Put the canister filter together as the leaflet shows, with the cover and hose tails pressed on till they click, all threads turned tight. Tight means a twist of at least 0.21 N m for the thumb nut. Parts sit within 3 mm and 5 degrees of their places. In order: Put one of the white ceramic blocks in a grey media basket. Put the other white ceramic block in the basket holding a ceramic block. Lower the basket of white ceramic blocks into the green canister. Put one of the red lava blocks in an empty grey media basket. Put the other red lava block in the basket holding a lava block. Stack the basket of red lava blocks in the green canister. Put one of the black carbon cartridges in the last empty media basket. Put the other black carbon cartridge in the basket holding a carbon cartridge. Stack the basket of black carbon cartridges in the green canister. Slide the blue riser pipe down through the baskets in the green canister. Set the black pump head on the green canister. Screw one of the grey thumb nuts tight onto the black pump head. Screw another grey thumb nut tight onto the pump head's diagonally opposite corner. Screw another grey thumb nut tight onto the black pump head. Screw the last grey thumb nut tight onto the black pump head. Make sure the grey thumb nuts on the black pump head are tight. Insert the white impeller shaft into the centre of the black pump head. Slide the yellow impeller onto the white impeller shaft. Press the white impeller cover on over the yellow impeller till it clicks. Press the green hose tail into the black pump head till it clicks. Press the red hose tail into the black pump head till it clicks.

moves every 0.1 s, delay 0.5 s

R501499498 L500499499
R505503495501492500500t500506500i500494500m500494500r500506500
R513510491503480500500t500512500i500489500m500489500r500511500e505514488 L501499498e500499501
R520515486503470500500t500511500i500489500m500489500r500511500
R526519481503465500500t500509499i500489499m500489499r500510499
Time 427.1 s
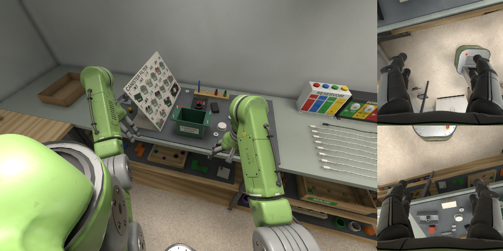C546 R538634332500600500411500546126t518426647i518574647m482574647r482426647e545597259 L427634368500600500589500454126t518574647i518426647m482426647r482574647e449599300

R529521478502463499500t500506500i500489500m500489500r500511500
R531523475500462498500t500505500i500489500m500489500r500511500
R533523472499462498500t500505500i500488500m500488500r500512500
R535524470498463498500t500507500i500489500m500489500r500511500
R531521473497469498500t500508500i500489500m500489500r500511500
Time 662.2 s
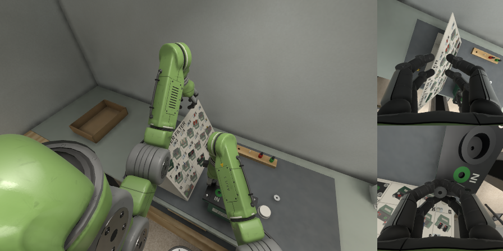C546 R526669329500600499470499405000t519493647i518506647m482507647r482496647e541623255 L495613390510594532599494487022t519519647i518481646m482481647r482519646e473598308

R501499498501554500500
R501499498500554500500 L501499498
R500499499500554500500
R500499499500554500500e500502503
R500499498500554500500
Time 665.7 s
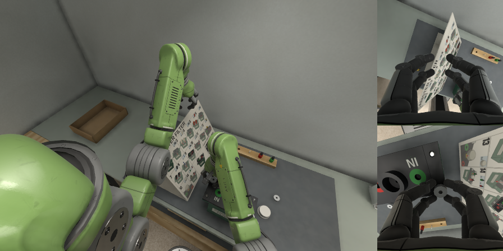C546 R526669329500600500415500552014t519485647i518515646m482515646r482485646e541629257 L495613390510594532599494487022t519519647i518481646m482481647r482519646e472598308

R500500498500446500500
R501499498500445501500
R501499498500446501500
R501499499500446500500
R500500499500445500500
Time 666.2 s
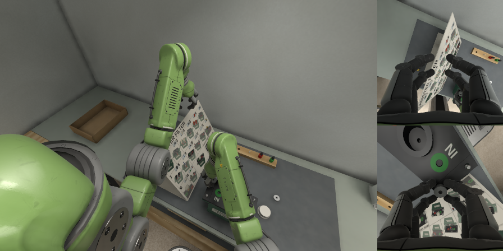C546 R526669329500600499411500455014t519485647i518515646m482515646r482485646e541626256 L495613390510594532599494487022t519519647i518481646m482481647r482519646e472598308

R500500499500445500500
R500499499500446500500
R500499498500446501500
R501500498500445501500
R501499499501446500500
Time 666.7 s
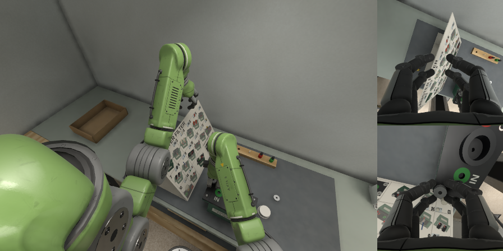C546 R526669329500600499492499400014t519485647i518515646m482515646r482485646e541622255 L495613390510594532599494487022t519519647i518481646m482481647r482519646e472598308

R501499498500446500500
R500499498500446500500
R500499499500448501500
R500500499500457501500
R501500499500468500500t500503500i500498500m500498500r500502500
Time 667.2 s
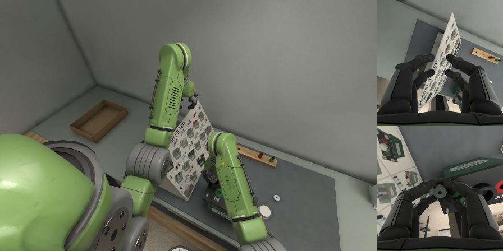C546 R526669329500600499581499441014t519485647i518515646m482515646r482485646e541618255 L495613390510594532599494487022t519519647i518481646m482481647r482519646e472598308

R501499498500482500500t500505500i500496500m500496500r500504500
R501499498500493500500t500505500m500496500r500504500
Rt500505500i500496500m500496500r500504500
R500499499t500505499i500496500m500496500r500504500
Rt499506499i500496500m500496500r500504500e501487499
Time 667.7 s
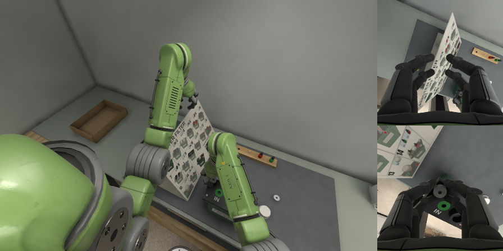C546 R526669329500600499596500527014t519485647i518515646m482515646r482485646e541614254 L495613390510594532599494487022t519519647i518481646m482481647r482519646e472598308

Ri500496500m500495500r500505500e500488500 Le500501501
Rt500503500i500496500m500495500r500505500
Rt500501500i500499500m500499500r500501500
R501500499501502500500t500504498i500496498m500496498r500504498
R501500499501511500500t500504498m500496498
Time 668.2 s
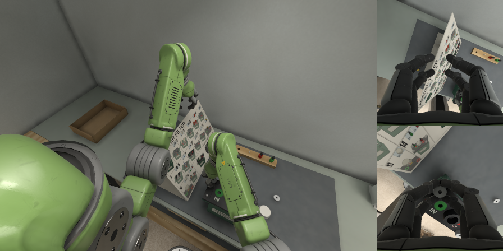C546 R526669329500600499593500538001t519492647i518510646m482510646r482490646e541613254 L495613390510594532599494487022t519519647i518481646m482481647r482519646e472598308

R501500498500523500500
R501499498500538500500i500496499
R501499499500549500500r500504499
R501499499500553500500
R501499498500554500500
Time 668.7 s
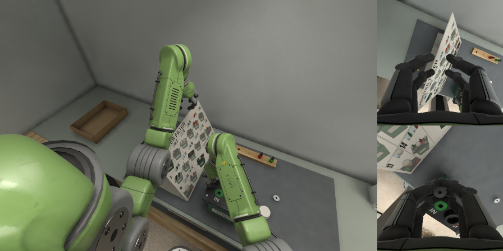C546 R526670329500600500594500534000t519494647i518508646m482507647r482493647e541611254 L495614390510594532599494487022t519519647i518481646m482481647r482519646e473599308

R501499499500555499500
R500499499500554499500
R500499499501554500500
R501499499501555500500
R501499499500554500500
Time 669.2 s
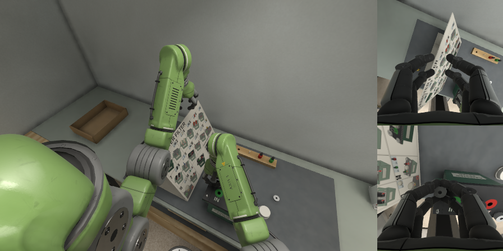C546 R526670329500600499590500456000t519494647i518507647m482507647r482493647e541614254 L495614390510594532599494487022t519519647i518481646m482481647r482519646e473599308

R501499499500554500500
R501499499500555499500
R501499498500555499500
R501499498500554500500
R501499498500554500500
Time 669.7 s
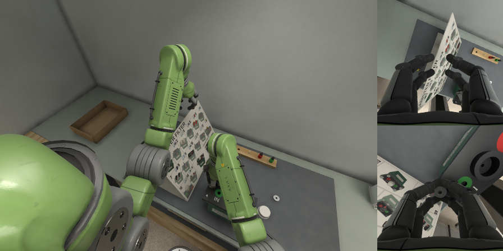C546 R526670329500600500509500400000t519494647i518507647m482507647r482495646e541619254 L495614390510594532599494487022t519519647i518481646m482481647r482519646e473599308

R501499499500555500500
R501499498500555500500
R501499498500554500500
R501499498500554500500
R501499498500554499500
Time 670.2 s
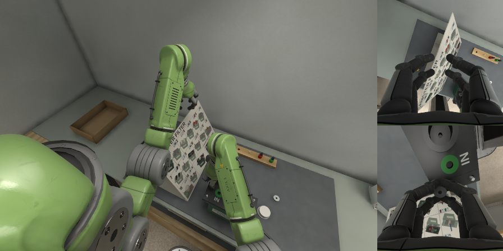C546 R526670329500600499420500439000t519494647i518507647m482507647r482495646e541624255 L495614389510594532599494487022t519519647i518481646m482481647r482519646e473599308

R500499499500555499500
R500499499501554500500
R501499498501554500500
R501499499500554500500
R500499499500554500500
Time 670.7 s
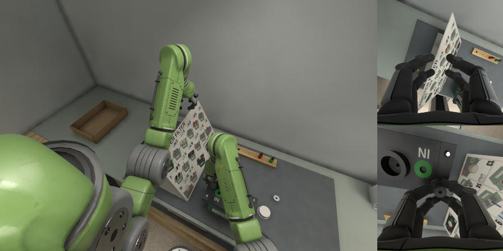C546 R526670329500600499407500536000t519494647i518507647m482507647r482495646e541628256 L495614389510594532599494487022t519519647i518481646m482481647r482519646e473599308

R501499499500554500500
R501499499500553500500
R501499499500544500500
R501499498500531500500
R501499499501517500500t499501499i500499499m500498499r500500499
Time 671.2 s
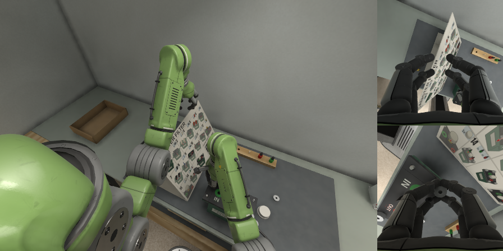C546 R526670329500600499482501598000t519494647i518507647m482508647r482494647e540632258 L495614390510594532599494487022t519519647i518481646m482481647r482519646e473599308

R501499499501507500500t499495500i500504500m500503500r500495500
R501499498500502500500t499492500i500508500m500507500r500492500
Rt500493500i500508500m500507500r500492500
Rt500495500i500507500r500493500
Rt500498500r500497500
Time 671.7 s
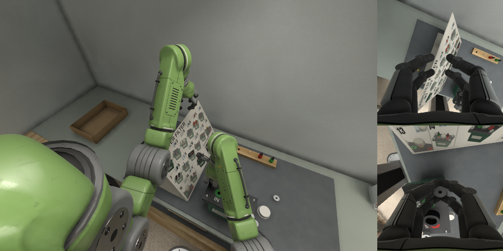C546 R526670329500600499556501583000t519494647i518507647m482507647r482494647e540634258 L495614390510594532599494487022t519519647i518481646m482481647r482519646e473599308

R500499499500498500500i500501500
R500499499500489500500t500501500i500499500
R500499499500477500500
R500500498500462500500
R500499498500451500500
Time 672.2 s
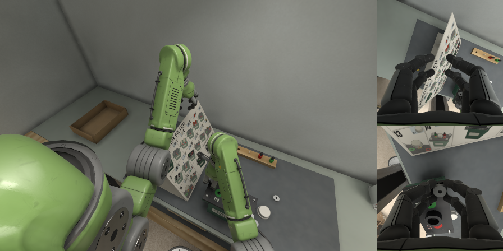C546 R526670329500600499559501581014t518485647i518515646m482514647r482485646e540634258 L495614390510594532599494487022t519519647i518481646m482481647r482519646e472599308

R501499498500447500500
R501499499500446501500
R500499499500446501500
R500499499500446500500
R500500498500445500500
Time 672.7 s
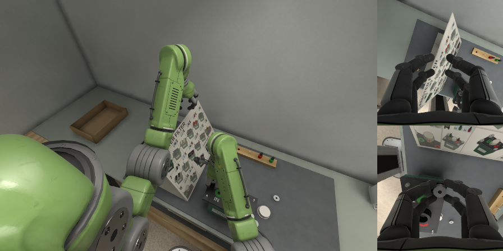C546 R526670329500600499520501598013t518486647i518515646m482515647r482485646e540633258 L495614389510594532599494487022t519519647i518481646m482481647r482519646e472599308

R500499498500445500500
R501499498500446500500
R501499499500446501500
R501500499500446501500
R500499499500446500500
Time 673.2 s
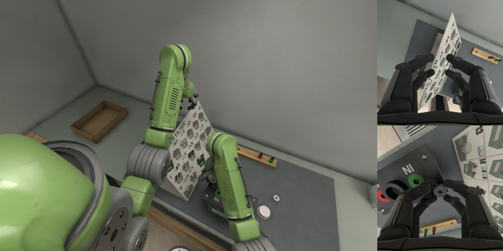C546 R526670329500600499427501569013t518486647i518515646m482515647r482485646e540630257 L495614390510594532599494487022t519519647i518481646m482481647r482519646e472599308

R500499498500446500500
R500499499500446500500
R501500498500446500500
R501499499500445501500
R500499499500446501500
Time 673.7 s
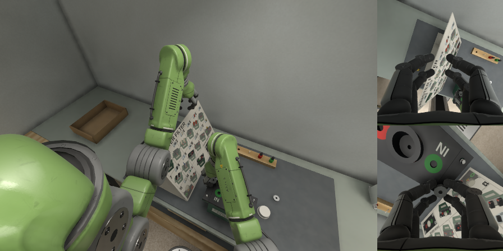C546 R526670329500600499403500474013t518486647i518515646m482515647r482485646e541627256 L495614390510594532599494487022t519519647i518481646m482481647r482519646e472599308

R500499499501446500500
R500500498501446500500
R501499498500446500500
R501499498500445500500
R500500498500445501500
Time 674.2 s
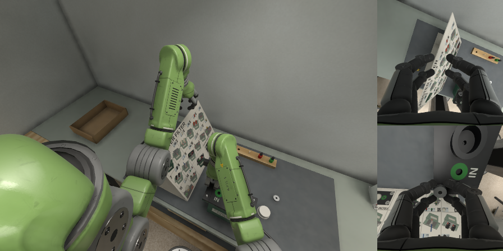C546 R526670329500600499472499404013t518486647i518515646m482515647r482485646e541623256 L495614390510594532599494487022t519519647i518481646m482481647r482519646e472599308

R500499499500446501500
R501499499500446500500
R501500498500446500500
R500499499500448500500
R500499499500457500500
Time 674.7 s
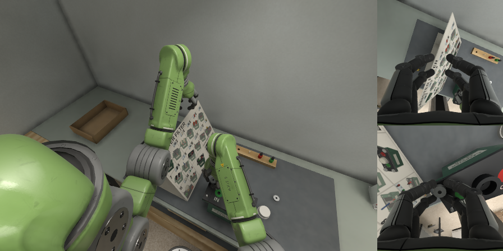C546 R526670329501600499567499426013t518486647i518515646m482515647r482485646e541619254 L495614390510594532599494487022t519519647i518481646m482481647r482519646e472599308

R500499498500469501500t500503500i500498500m500497500r500502500
R501500498500482501500t500505500i500496500m500495500r500504500
R501500499500493500500t500505500i500496500m500495500r500504500
Rt500505500i500496500m500494500r500505500
Rt500506500i500496500m500494500r500505500e501492499
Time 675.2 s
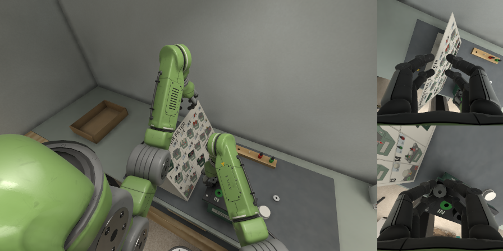C546 R526670329501600499599499515013t518486647i518515646m482515647r482485646e541615254 L495614390510594532599494487022t519519647i518481646m482481647r482519646e472599308

Ri500496500m500494499r500505500
Ri500495500m500496499r500505500
R501499498501502500500t500503499i500495500r500505500
R501499498500511500500t500506497i500495497m500493497r500505497
R501499499500523500500t500508496i500493496m500490496r500507496
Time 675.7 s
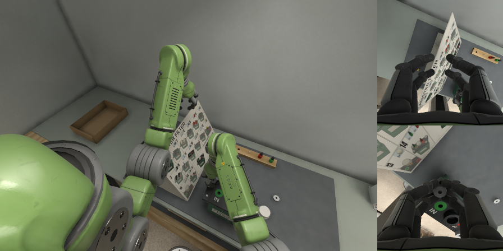C546 R526670329500600499593500537003t518491647i518510646m482509647r482489646e541614254 L495614390510594532599494487022t519519647i518481646m482481647r482519646e472599308

R501499499500538500500t500507497
R501499499501549500500i500495498m500493498r500505498
R500499499501553499500t499505498m500495498r500504499
R500499499500555499500
R501499499500555500500t499506497i500494497m500494497r500505498e500504502
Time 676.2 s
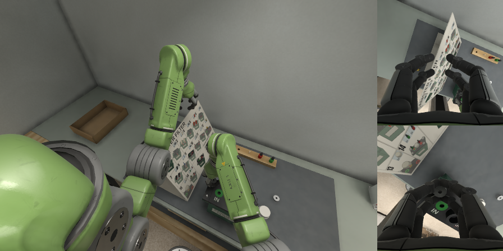C546 R526670329500600499596500526000t519494647i518507647m482506647r482493647e541613254 L495614390510594532599494487022t519519647i518481646m482481647r482519646e473599308

R501499499500555500500
R501499499500555500500
R501499499501555500500
R501499499501555499500
R501499499500554499500
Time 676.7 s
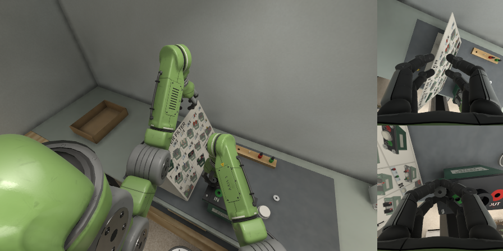C546 R526670329501600499579499439000t519495647i518507646m482504646r482494646e541617254 L495614390510594532599494487022t519519647i518481646m482481647r482519646e472599308

R501499499500554500500
R501499499500555500500
R501498498500555500500
R501498498500554500500
R501499498500554500500
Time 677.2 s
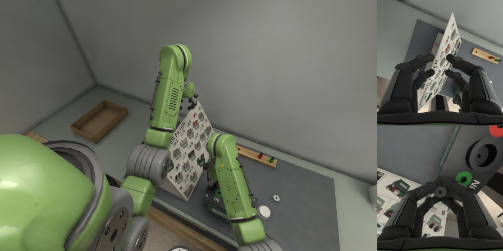C546 R526670329501600500488500401000t519495647i518507646m482504646r482495646e541621255 L495614390510594532599494487022t519519647i518481646m482481647r482519646e473599308

R501498498500555499500
R501498498500555499500
R501499498500555500500
R501499498500555500500
R500498498500555500500
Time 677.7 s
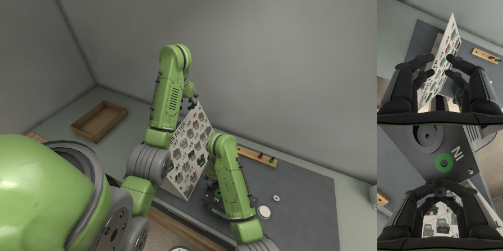C547 R526670329500600499409500458000t519495647i518507646m482504646r482495646e541625255 L495614389510594532599494487022t519519647i518481646m482481647r482519646e473599308

R500498498501554500500
R500499499501554500500t500507498i500496499r500502499
R500499499500555500500i500495498r500503499
R500499499500555500500t500508497r500502499e500500503
R501499499500555500500
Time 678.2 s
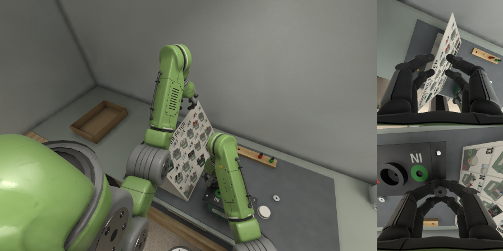C547 R526670329500600499417501556000t519494647i518507646m482506647r482497645e541629257 L495614389510594532599494487022t519519647i518481646m482481647r482519646e473599308

R501499498500554500500t499505497i500498499m500490496r500502499
R501499498500544500500t499507497i500498499m500491496r500501499
R501499498500531500500t499507497
R501499498500517500500
Rm500488495
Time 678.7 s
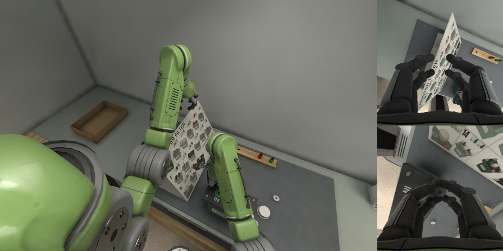C547 R526671329500600499503501600000t519495647i518503645m482507648r482497645e540633257 L495615389510594532599494487022t519519647i518481646m482481647r482519646e472600308

R500499498500502500500
hold
hold
R501499498500490500500
R501499498500478500500
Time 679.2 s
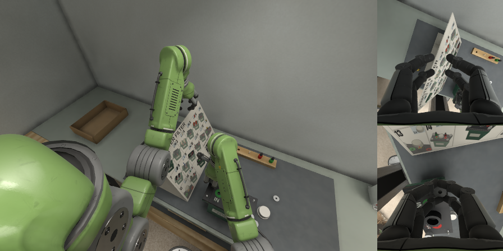C547 R526671329500600499558501581000t519491648i518501644m482510648r482500643e540634258 L495615389510594532599494487022t519519647i518481646m482481647r482519646e473600308

R500499498500469500500
R501499498500463500500
R501499498500467500500i500496499
R501499499500476500500
R500499499500487500500t499502498i500499499m500496497r500501500
Rt499493499i500506500m500505499r500493501
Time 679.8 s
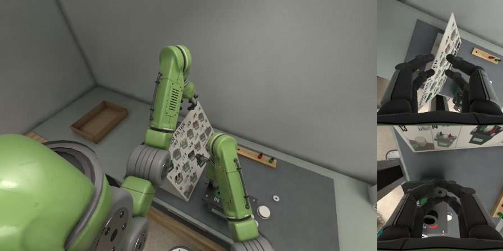C547 R526671329500600499545501589000t519492648i518503644m482509648r482499644e540634258 L495615389510594532599494487022t519519647i518481646m482481647r482519646e472600308

Rt499488499i500511501m500514500r500487501
Rt500487499i500512501m500514500r500487501
Rt500491500m500511501r500491501
Rt500497500i500504500m500504500r500496500
Ri500501500r500499500
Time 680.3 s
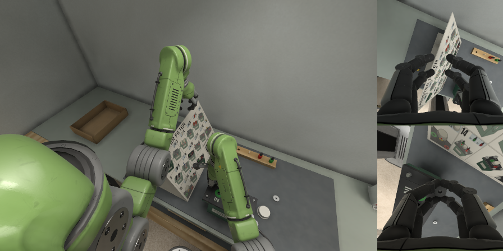C546 R526671329500600499496501600000t519494647i518507646m482504646r482495645e540632258 L495615389510594532599494487022t519519647i518481646m482481647r482519646e472600308

R501498499
R501491498
R501483498t500499500i500501500m500502500r500499500
R502478498501499500500
R505477496501496500500
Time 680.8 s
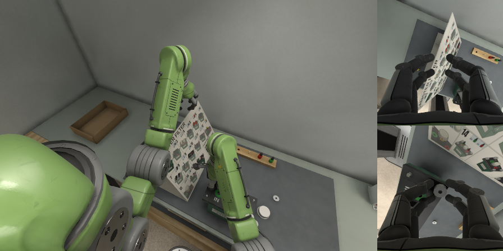C546 R526671329500600499496501600022t518480646i518519646m482519646r482481647e540632258 L495615390510594532599494487022t519519647i518481646m482481647r482519646e472600308

R514482492500490501500
R526488487500483501500
R539492481502474501500
R549493476502467501500
R553494472502464500500
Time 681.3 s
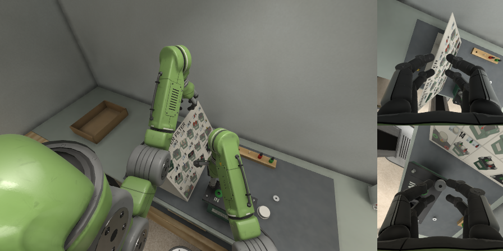C546 R526663329500600500494500600024t518480646i518520646m482520646r482480646e540629258 L495615389510594532599494487022t519519647i518481646m482481647r482519646e472600308

R554496471502463499500
R554499470501462498500
R553502470501462497500
R550506472500462496500
R545510474500462496500
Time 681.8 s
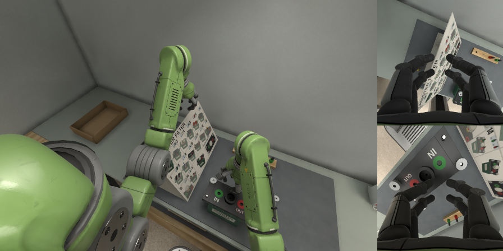C546 R545658320498600502452497588024t518480646i518520646m482521646r482480647e547624248 L495615390510594532599494487022t519519647i518481646m482481647r482519646e472600308

R535515478499462497500
R525518483499462497500
R516520487499463497500
R509521490499463498500
R502523493499463498500
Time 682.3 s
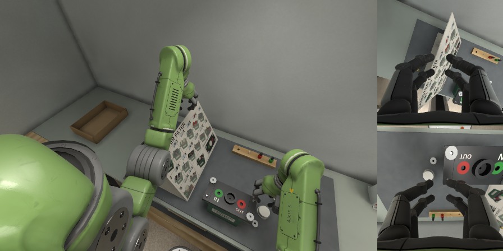C546 R573659305499600504406498535024t518480646i518520646m482521646r482480647e552621234 L495615390510594532599494487022t519519647i518481646m482481647r482519646e472600308

R497527494499462498500
R492531496499462499500
R488531498499462500500
R487527500500467500500
R488523500500474500500
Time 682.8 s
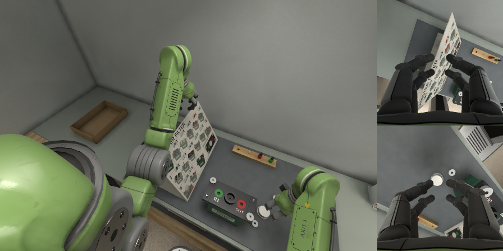C546 R583669298500600502406501466024t518480646i518520646m482521646r482480647e552621228 L495615390510594532599494487022t519519647i518481646m482481647r482519646e472600308

R492513499500486500500
hold
hold
R500499499500500500500
hold
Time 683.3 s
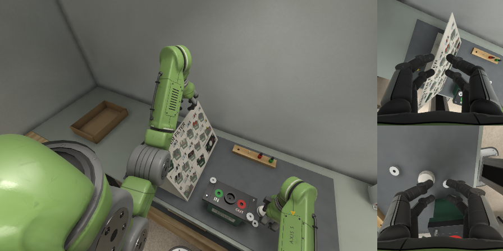C546 R578685297500600500447500415024t518480646i518520646m482521646r482480647e550625225 L495615390510594532599494487022t519519647i518481646m482481647r482519646e472600308

hold
hold
R500500499
hold
R500500499
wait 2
R493511498e499510497
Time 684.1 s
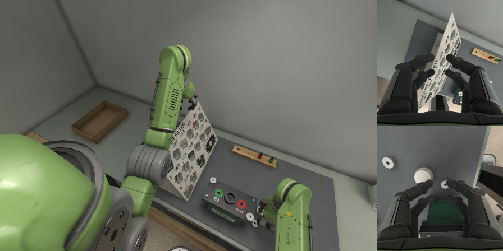C546 R577687297500600500455500411024t518480646i518520646m482521646r482480647e550626224 L495615390510594532599494487022t519519647i518481646m482481647r482519646e472600308

R488522496
R488524495
R490521496501500501500
R493519497
R497517498
R499515499
R500513499
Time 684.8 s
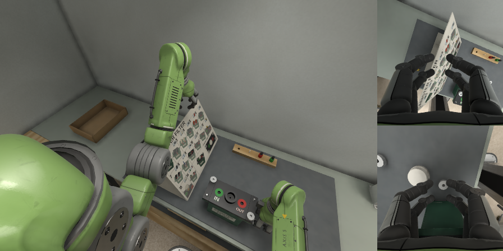C546 R573691296500600500454500411024t518480646i518520646m482521646r482480647e549627223 L495613390510594533599494487022t519519647i518481646m482481647r482519646e472598309

R500508499
hold
hold
Rt500502500i500498500m500498500r500503500
Rt500504500i500496500m500496500r500505500
